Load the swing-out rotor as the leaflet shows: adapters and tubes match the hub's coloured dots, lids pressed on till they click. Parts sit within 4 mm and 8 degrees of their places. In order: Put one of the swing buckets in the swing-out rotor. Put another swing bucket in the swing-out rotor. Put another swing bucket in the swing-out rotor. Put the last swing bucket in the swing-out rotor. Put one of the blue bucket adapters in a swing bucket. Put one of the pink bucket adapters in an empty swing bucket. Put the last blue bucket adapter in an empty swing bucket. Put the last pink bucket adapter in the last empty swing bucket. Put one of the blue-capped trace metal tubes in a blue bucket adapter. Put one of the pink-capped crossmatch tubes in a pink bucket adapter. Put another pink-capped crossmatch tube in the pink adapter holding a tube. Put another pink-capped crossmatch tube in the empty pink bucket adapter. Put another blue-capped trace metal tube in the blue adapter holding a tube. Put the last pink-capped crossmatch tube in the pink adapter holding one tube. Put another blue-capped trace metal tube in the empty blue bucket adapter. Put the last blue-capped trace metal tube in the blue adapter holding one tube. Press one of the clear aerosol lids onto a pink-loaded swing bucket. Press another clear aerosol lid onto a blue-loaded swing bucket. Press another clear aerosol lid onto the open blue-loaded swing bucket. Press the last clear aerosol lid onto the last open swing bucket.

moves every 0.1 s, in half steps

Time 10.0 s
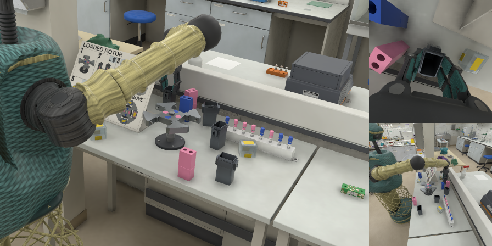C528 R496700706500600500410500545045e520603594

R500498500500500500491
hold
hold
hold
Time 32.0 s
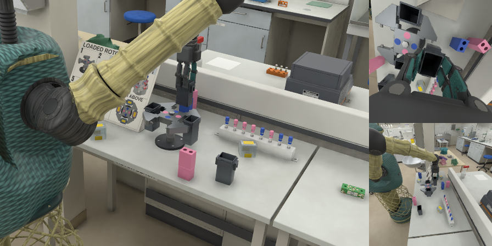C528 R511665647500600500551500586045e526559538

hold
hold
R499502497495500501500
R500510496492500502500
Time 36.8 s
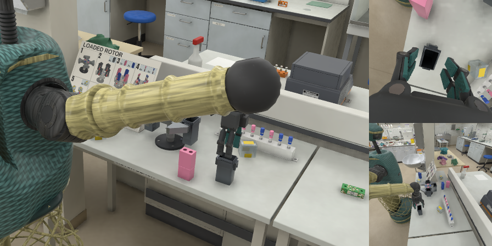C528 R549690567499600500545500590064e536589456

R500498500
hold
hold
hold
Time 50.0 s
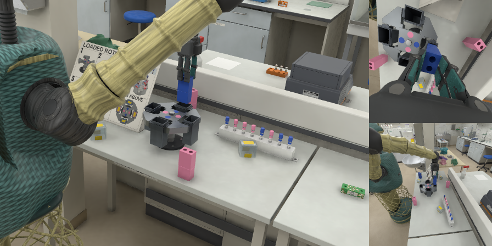C528 R511659646500600500551500586032e525557534

hold
hold
R500504500
R503510499
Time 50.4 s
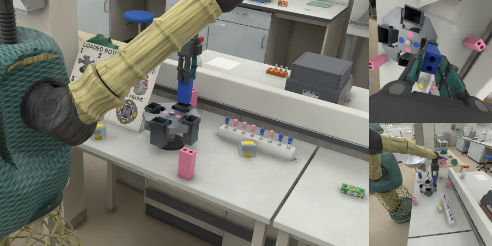C528 R511659646500600500550500586032e525557534

R501514498500502500500
R500518500
R498522499
R499530502e500504512
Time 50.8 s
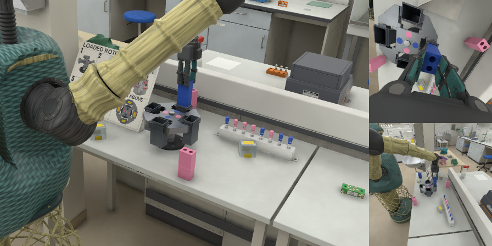C528 R511663646500600500551500586032e526559535

R500548500
R500562500
R500568500
R500566500
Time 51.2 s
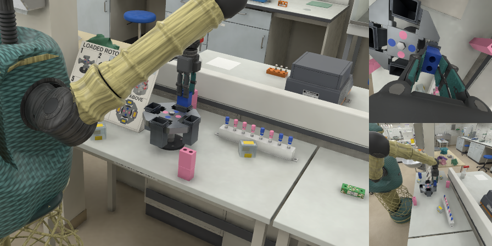C528 R512677646499600500551500586032e528562540

R500556500
R500542500
R498528499
R500516500e497500510
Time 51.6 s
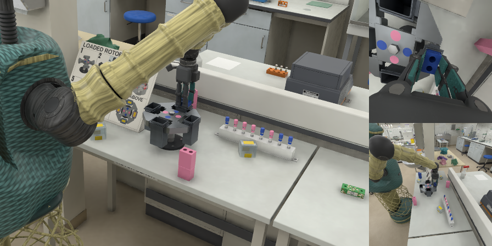C528 R512686646500600500551500586032e530566544

R500506500
hold
hold
R500502500500500500510
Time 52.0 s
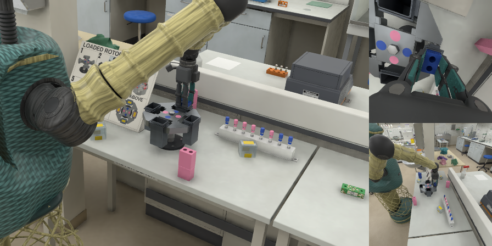C528 R512686646500600500551500586032e529565544

R500502500500500500509
hold
R500498500
hold
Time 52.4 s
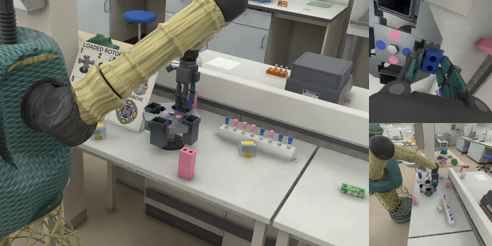C528 R512686646500600500551500586041e529566544

hold
hold
hold
R500480500
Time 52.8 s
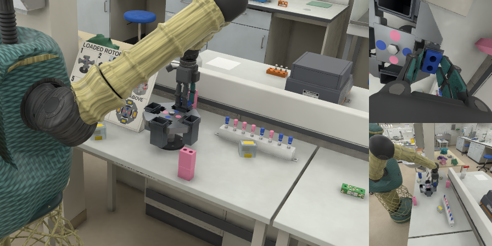C528 R512686646500600500551500586041e529566544

R501462503500498500500
R503460515500490500500
R504470530500480500509
R507486545498472499500
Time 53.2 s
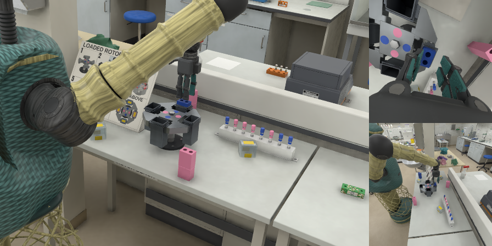C528 R512679649500600500545500589043e529565543

R509492556500468500500
R510500559500464500500
R511502557501464498500
R510506559501464498500
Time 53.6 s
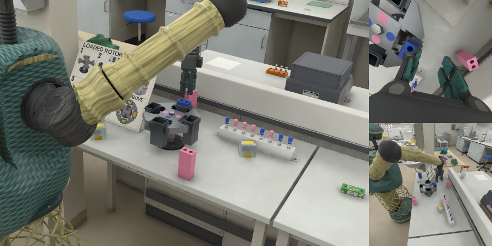C528 R514678661500600500521500598050e530571552

R510508559500464500500e499530546
R510510559500464500500
R510514556501464498500
R510516556501464498500
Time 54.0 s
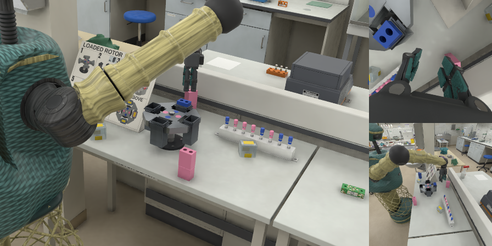C528 R516681675500600500490500600050e530579562

R511518557501464498500
R509518558500464500500
R509518558502464501500
R509518558503464499500
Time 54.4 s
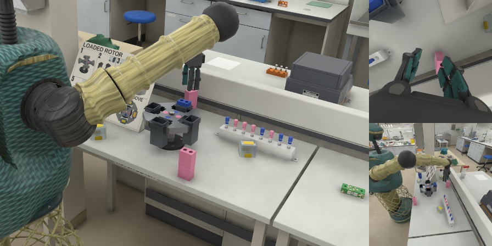C528 R518684687499600500464500593050e530588572

R510518554501466498500
R509516549501470498500
R507514541501476498500
R505508528501482498500
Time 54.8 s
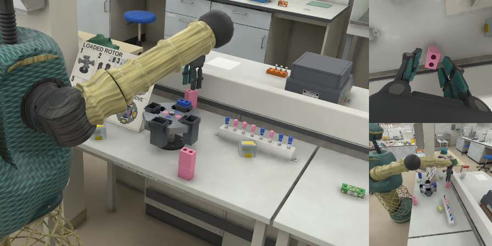C528 R520688697500600500445500584050e528596581

R502504517500488500500
R502500508
hold
hold
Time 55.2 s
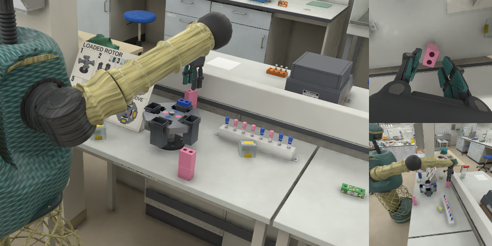C528 R520688699500600500442500582050e527598583

R498500499
hold
hold
hold
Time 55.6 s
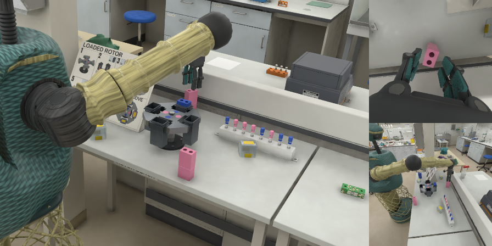C528 R520688699500600500442500582050e527598583

R500512500
R500526500e500506504
R500534500
R497530501
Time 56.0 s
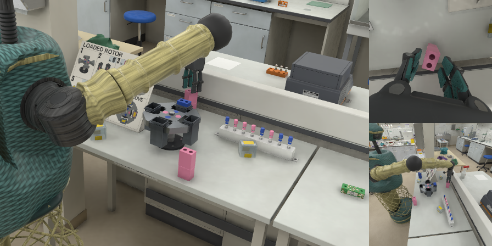C528 R520693699500600500442500582050e527599584

R498524499
R500514500
R500508500
hold
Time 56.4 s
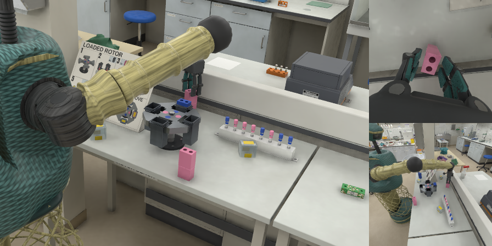C528 R520696699500600500442500582050e527601584

hold
R500498500500500500475
hold
hold
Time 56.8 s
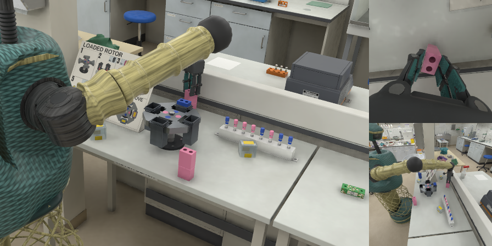C528 R520696699500600500442500582032e528601584

hold
hold
hold
R497480498
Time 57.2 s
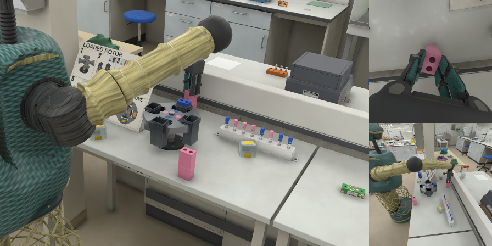C528 R520696699500600500442500582032e527601584

R494460494500500500490
R485436478501496498500
R473424462500492500500
R465416448500490500500
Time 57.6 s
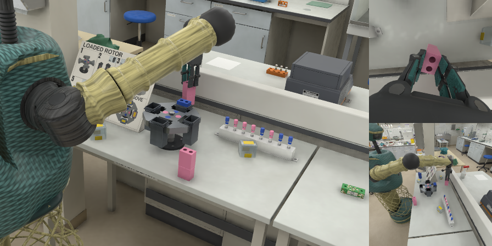C528 R516683693501600500439500579032e528593578

R461418443499488502500e505438443
R459418442499488502500
R458418441499488502500
R455422438499486502500
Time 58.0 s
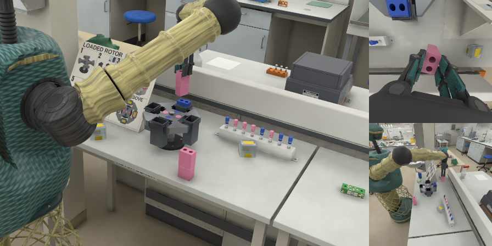C528 R508665680500600501432500574032e530581566

R454432435499486502500
R454452432497486501500
R454474432497486501500e504470449
R456490436499486502500
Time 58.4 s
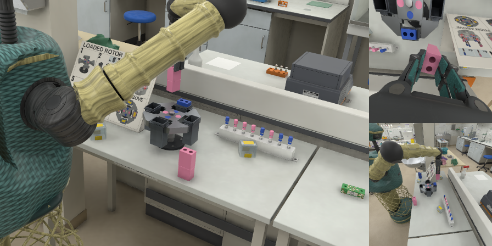C528 R500657667501600501426500567032e531573553

R457494439499486502500
R454498435499486502500
R450498430499486502500
R452498431497486501500
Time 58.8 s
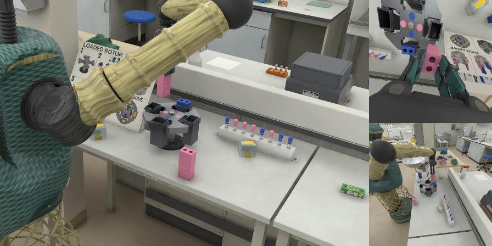C528 R489656651500600501419500558032e533570543

R457500439498488499500
R462504449500488500500e500490468
R467506456499490502500
R478510469499494502500
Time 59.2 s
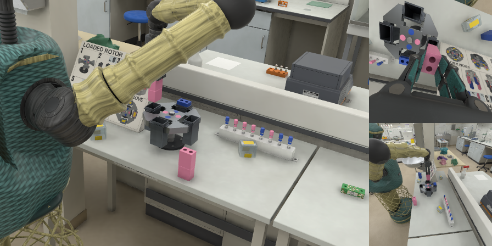C528 R482657640500600501414500552032e533568536

R488512484
R494508494
R497502498
R498498499500498500500
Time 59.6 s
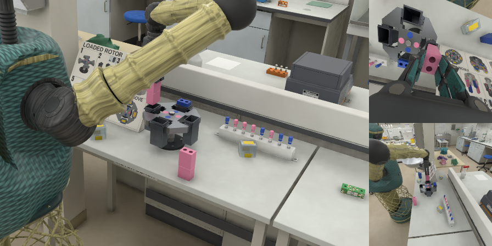C528 R481659639500600500414500551032e534568535

hold
hold
hold
hold
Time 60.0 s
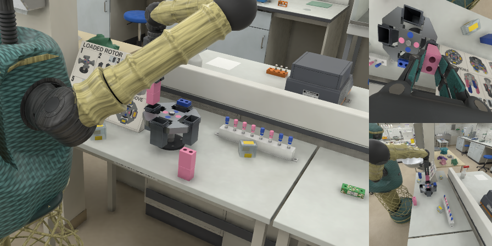C528 R481659639500600500414500550032e534569535

R502504501
R504508505
R502514504
R499518502
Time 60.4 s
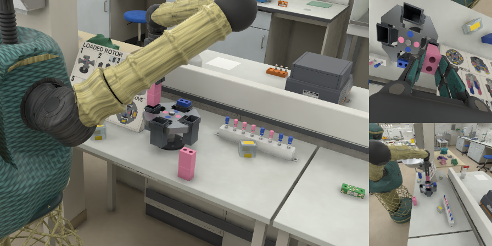C528 R482661639500600500414500550032e534569536

R498522499
R500528500
R500544500
R500564500
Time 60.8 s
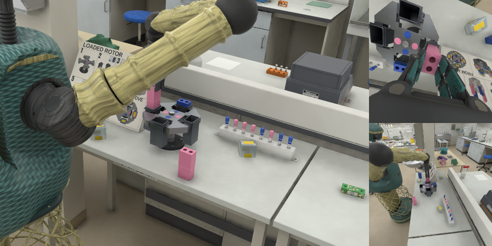C528 R481669639500600500414500551032e536572538

R499570502
R500568500
R500556500
R500544500
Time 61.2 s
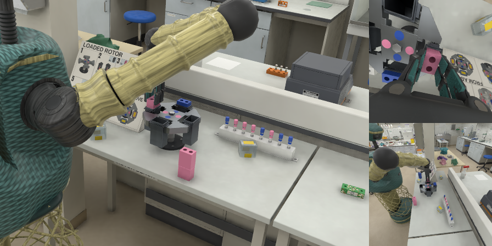C528 R481683639500600500414500551032e538578543

R500530500
R500518500
R500508500
hold
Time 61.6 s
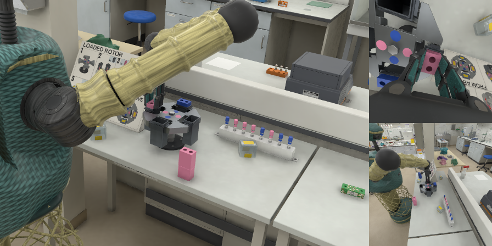C528 R481686639500600500414499551032e538579544

R500502500
hold
R500502500500500500510
R500502500500500500509
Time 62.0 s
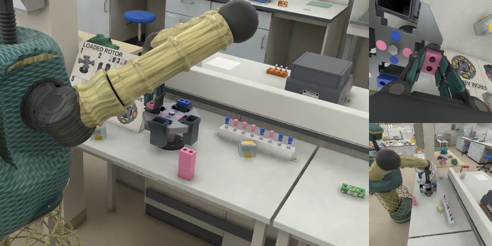C528 R481686639499600500414499551040e538579544

R500500500
hold
hold
hold
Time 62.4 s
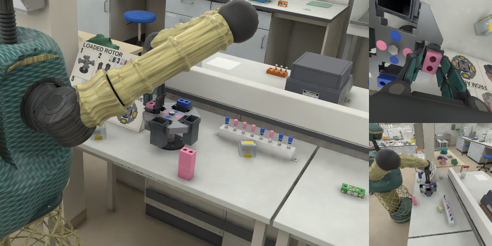C528 R481686639500600500414500551041e538579544

hold
hold
hold
R500482500
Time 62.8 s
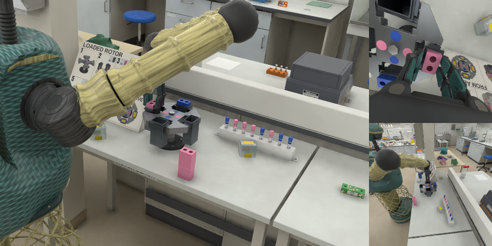C528 R481686639500600500414500551041e538579544

R496464502498502499500
R477458503498506499500e479468504
R458466506500512500509
R442480509501516498500
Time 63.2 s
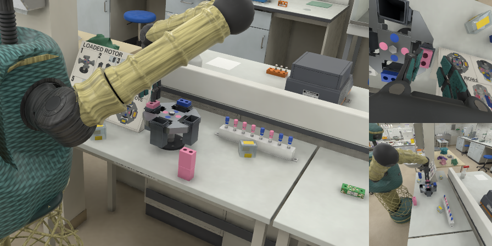C528 R475678640500600500417500556050e535574545

R435494509500520500500
R425502510500524500500
R415506512500526500500
R404510514500528500500
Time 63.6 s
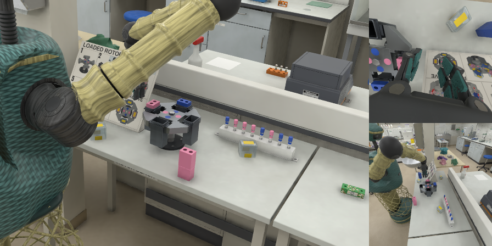C528 R459679642501600500429501570050e526568555

R397512515499530502500e437470575
R395516514499532502500
R393518515502532501500
R393518515502532501500
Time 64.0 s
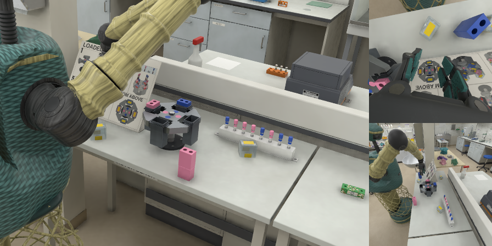C528 R436682645501600500447501585050e511562572

R395518514502532501500e416476572
R397518515501532503500e411478567
R400518514499530502500
R410516513500526500500
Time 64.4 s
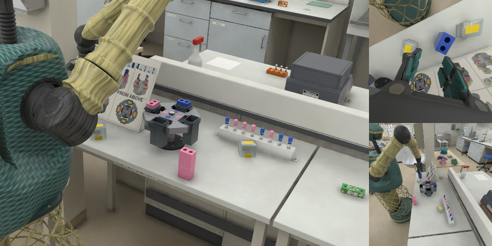C528 R414687647501600499468501595050e492557586

R428512510502522501500
R449508508502516501500
R468504505501510503500
R485502503
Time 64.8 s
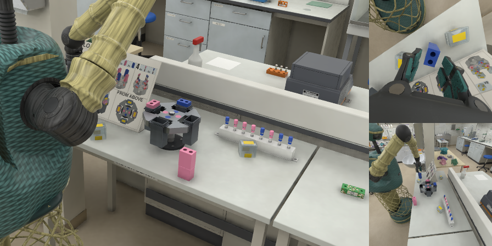C528 R404688649500600500478500598050e481556593

hold
R501500498500500500500
hold
hold
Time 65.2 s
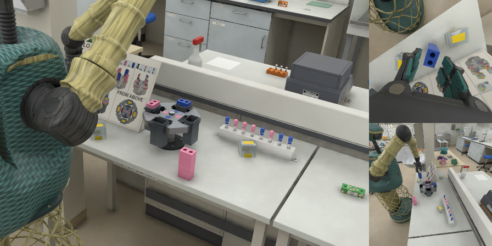C528 R404688649500600500478500598050e481556593

hold
R502512501
R501526503e489504512
R499534502
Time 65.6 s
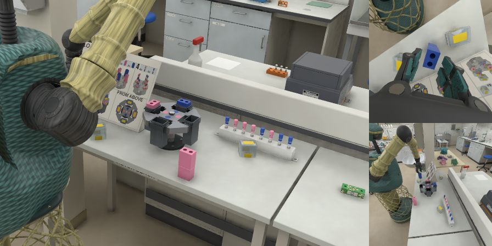C528 R404692649500600500478500598050e480557594

R498532499
R501524498
R502516501
R500508500
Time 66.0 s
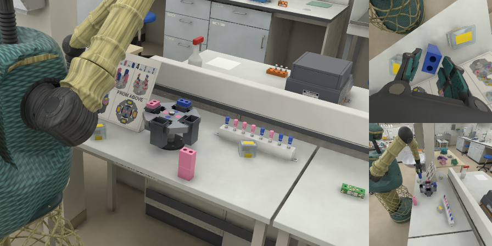C528 R404697649500600500478500598050e478559597

hold
hold
R500500500500502500475
hold
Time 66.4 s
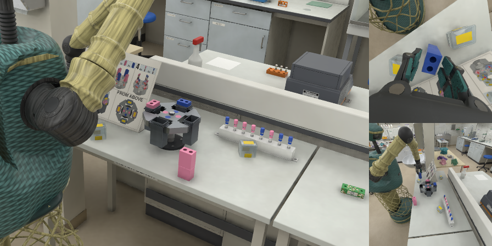C528 R404697649500600500479500598047e478559597

hold
hold
hold
hold
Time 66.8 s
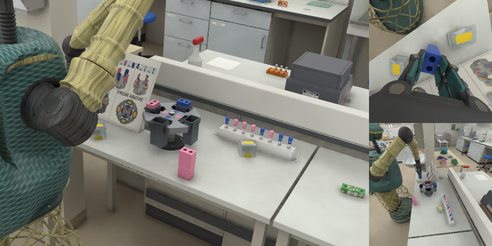C528 R404697649500600500479500598032e478559597

hold
R500498500500500500490
hold
hold
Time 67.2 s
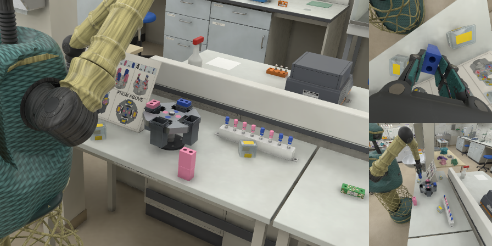C528 R404697649500600500479500598032e478559597

R498500499
hold
hold
hold
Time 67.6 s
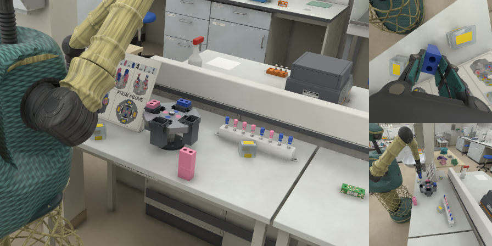C528 R404697649500600500479500598032e478559597

R503478499
R509456496502502501500
R529436485502508501500e532466444
R552426474500512500500e544458426
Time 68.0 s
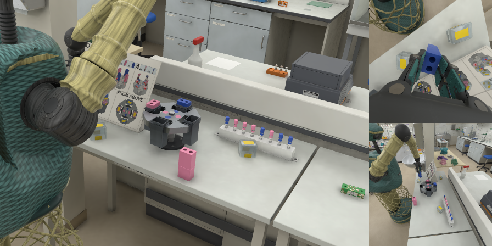C528 R408687647500600501483499598032e482555591

R568426465500518500500e557460413
R580434460498520499500e558466406
R587444457498522499500e558472402
R592452456498524499500e557476399
